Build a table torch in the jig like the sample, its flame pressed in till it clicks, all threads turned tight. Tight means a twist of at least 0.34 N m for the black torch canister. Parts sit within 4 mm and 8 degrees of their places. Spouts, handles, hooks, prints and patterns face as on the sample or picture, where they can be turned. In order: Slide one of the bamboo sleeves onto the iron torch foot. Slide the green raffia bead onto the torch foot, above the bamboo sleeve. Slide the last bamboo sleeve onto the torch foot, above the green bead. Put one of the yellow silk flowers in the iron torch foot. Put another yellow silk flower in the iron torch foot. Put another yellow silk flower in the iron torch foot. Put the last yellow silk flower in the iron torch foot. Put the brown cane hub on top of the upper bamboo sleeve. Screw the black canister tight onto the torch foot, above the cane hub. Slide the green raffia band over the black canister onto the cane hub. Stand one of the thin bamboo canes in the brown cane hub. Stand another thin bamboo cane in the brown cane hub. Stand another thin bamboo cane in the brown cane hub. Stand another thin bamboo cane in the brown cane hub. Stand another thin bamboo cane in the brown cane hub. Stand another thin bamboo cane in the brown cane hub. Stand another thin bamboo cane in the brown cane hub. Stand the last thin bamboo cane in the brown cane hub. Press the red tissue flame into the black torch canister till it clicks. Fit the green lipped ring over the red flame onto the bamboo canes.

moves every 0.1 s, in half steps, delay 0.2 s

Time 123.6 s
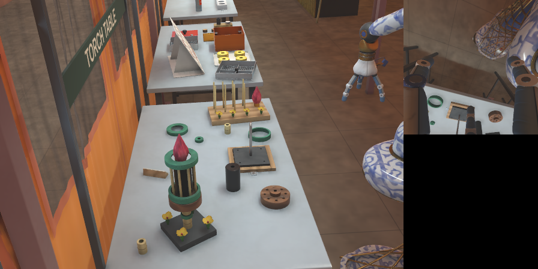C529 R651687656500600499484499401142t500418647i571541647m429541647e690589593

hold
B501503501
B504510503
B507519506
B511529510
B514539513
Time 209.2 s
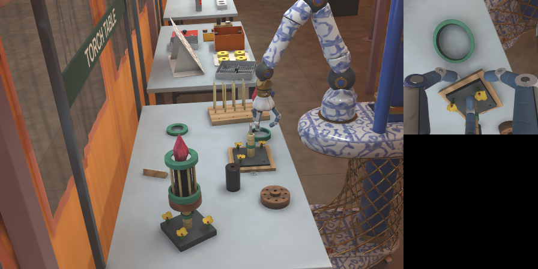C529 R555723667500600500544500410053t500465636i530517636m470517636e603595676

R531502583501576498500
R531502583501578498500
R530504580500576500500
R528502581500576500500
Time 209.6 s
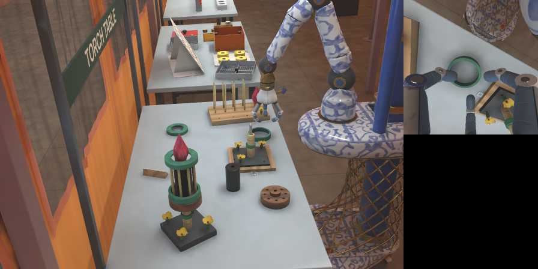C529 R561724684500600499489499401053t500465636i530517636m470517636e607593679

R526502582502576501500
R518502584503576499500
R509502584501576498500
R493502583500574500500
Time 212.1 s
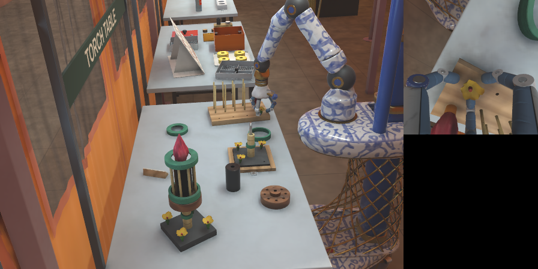C529 R560738727500600500401500488044t500469633i526515633m474515633e591606697

hold
Rt500502500i497498500m502499500
Rt500504500i495497500m504497500
hold
Ri495497500m504497500
Rt500506500i495497500m504498500
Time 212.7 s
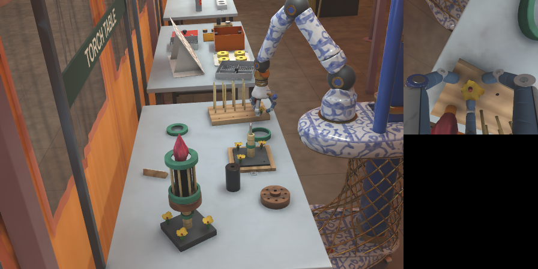C529 R560738727500600500401500488043t500470633i525514633m474515633e590606697

Ri495497500m505498500
Ri495497500m505498500
Rt500503500i495497500m504498500
Rt500503500i495497500m504497500
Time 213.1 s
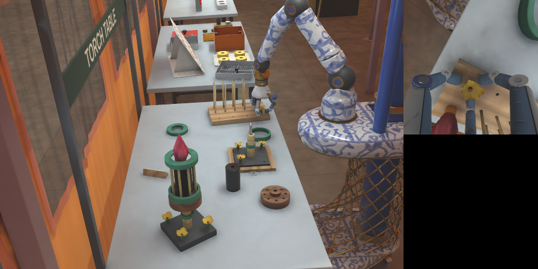C529 R560738727500600500401500488031t500476633i519511633m479512633e590606697

Rt500504500i495497500m504497500
Rt500504500i495497500m504497500
Rt500504500i495497500m505498500
Rt500505500i495497500m505498500
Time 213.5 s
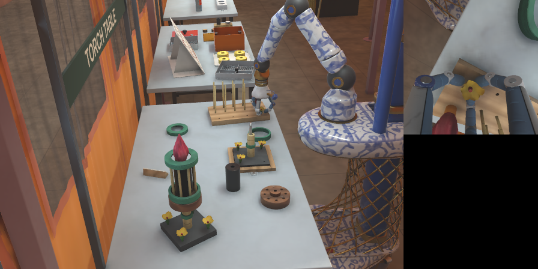C529 R560738727500600500401500488020t500480633i514508633m484509633e590606697

Rt500505500i495497500m505498500
Rt500505500i497499500m505497500
Rt500501498i497499497m502499498
Rt500502497i495497495m504497496
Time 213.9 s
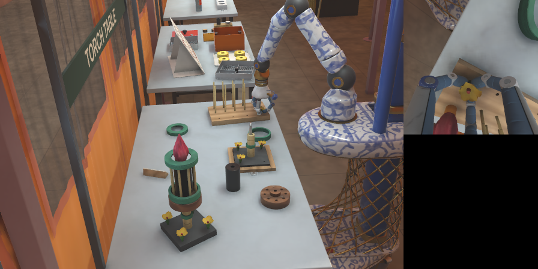C529 R560738727500600500401500488009t500485633i509505634m489507633e590606697

hold
hold
R502492501i496498498
R502480501
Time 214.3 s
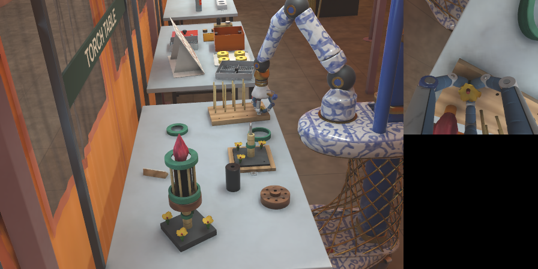C529 R560738727500600500401500488008t500485632i508504632m489506632e590606697

R502464501
R501452498
R500448486500494500500
R500452467500488500500
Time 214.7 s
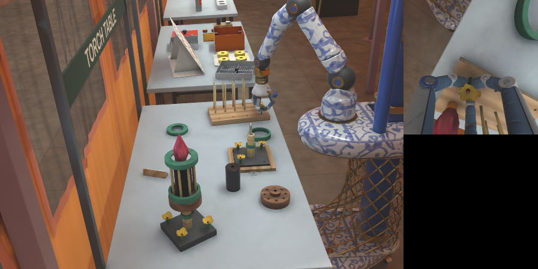C529 R560734727500600500401500488008t500485632i508504633m489506632e593604695

R499462438501480498500
R496470415501472498500
R497476402498466499500
R498478397498464499500
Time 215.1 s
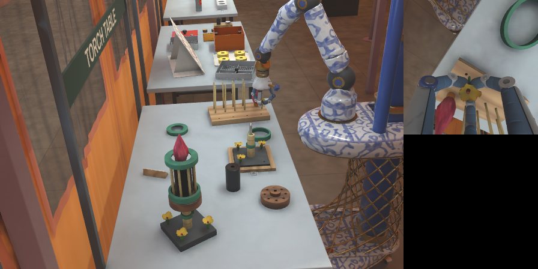C529 R560725721499600501402500480007t500486632i508504633m489506632e600598688

R501480397498464499500
R504480394498464499500
R508478397498464499500
R509478395500464500500
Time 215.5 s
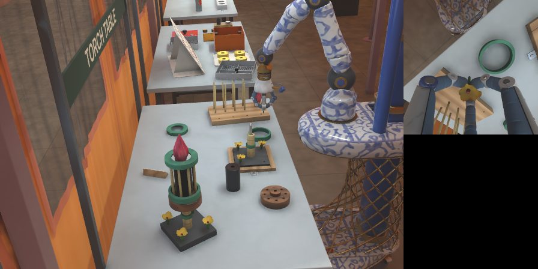C529 R560720699500600501410500456007t500486632i508504633m489506632e607593679

R508478397500464500500
R509478395498464499500
R509478395498464499500
R508478397497464501500t500502499i496498497m504499497
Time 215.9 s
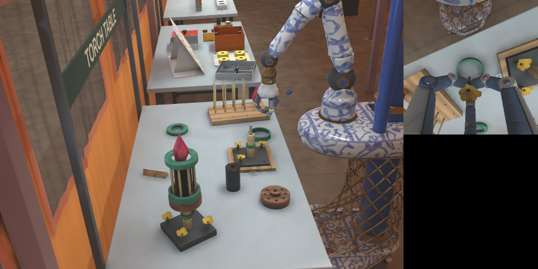C529 R562715677500600501425501434007t500486632i508504633m489506632e615591672

R503478396498464499500
R496478396498464499500
R483478398498464499500
R478480404497466498500
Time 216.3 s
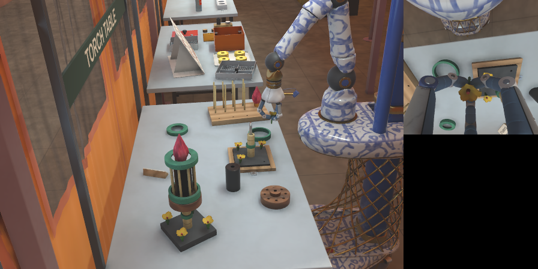C529 R564711656500600501444501417007t500486632i508504632m489506632e620590668

R474488420497472498500
R471498437497478501500
R475520454499484502500
R477544465499488502500
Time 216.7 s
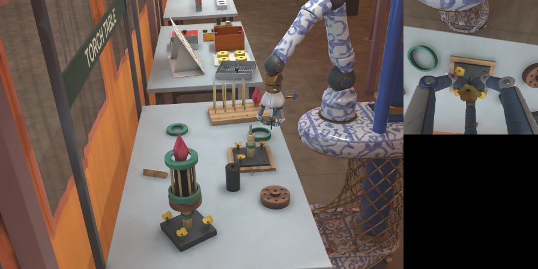C529 R560707636501600501466501406007t500486632i508504632m489506632e615591664

R479568470497490501500
R477580472497490501500
R480578476500490500500
R485566479500492500500
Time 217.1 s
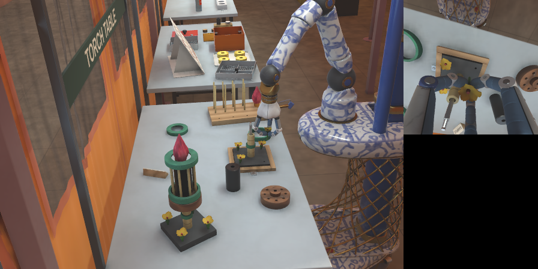C529 R555715628500600500476500403007t500486632i508504632m489506632e603595660

R491548485499494502500
R495528492
R498512499
hold
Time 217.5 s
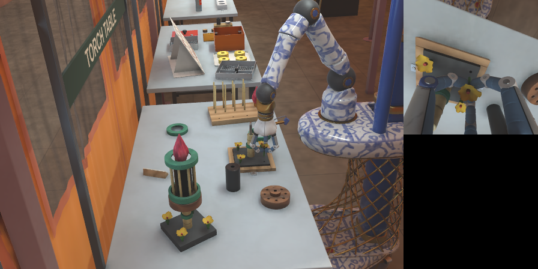C529 R552729623500600500482501402007t500486632i508504632m489506632e591602655

R500500500
hold
hold
R506502501
R511506502
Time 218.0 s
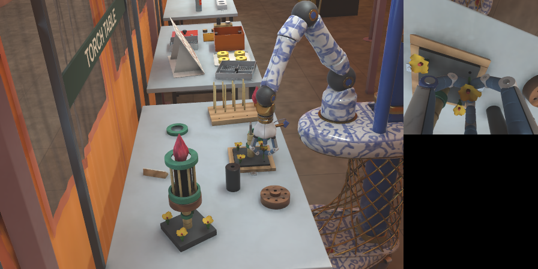C529 R552731623500600500482500402007t500486632i508504632m489506632e590603654

R509508501
R503508499
R500508500
R500508500
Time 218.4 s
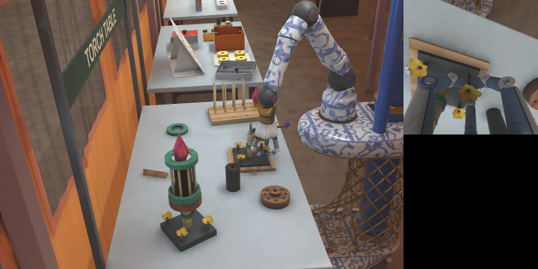C529 R553732623500600500482500402007t500486632i508504632m489506632e590603654

R499506502
R497506501
R496506500m504499499
R497506498
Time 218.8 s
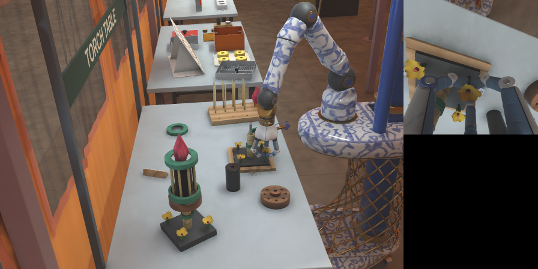C529 R553734623500600500482500402007t500486632i508504632m489506632e589603653

R498506499
R500508500
hold
hold
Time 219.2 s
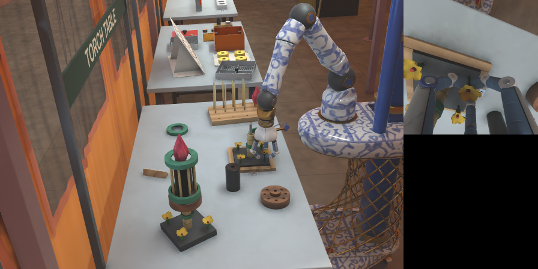C529 R552735623500600500482500402007t500486632i508504632m490506632e587604653

hold
R499504502500504500500
R499508502500508500500
R497512501500510500500
R497510501500510500500
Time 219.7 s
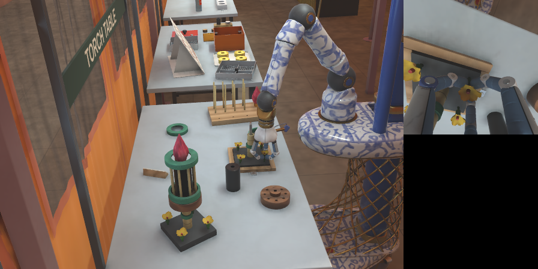C529 R552736623500600500481500402007t500486632i508504632m490506633e587605652

hold
R500502500
hold
hold
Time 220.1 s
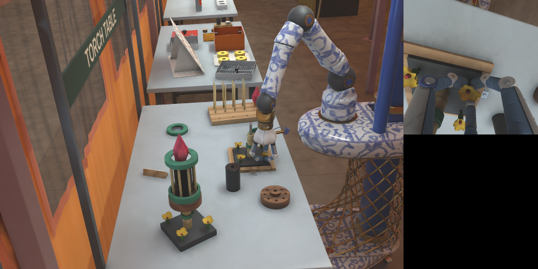C529 R552738623500600500475500403007t500486632i508504632m490506633e586606651

Ri497498498m503499498
Rt500501500i499499500m501500500
Rt500499500i501500500m499500500
Rt500498500i501501500m499501500
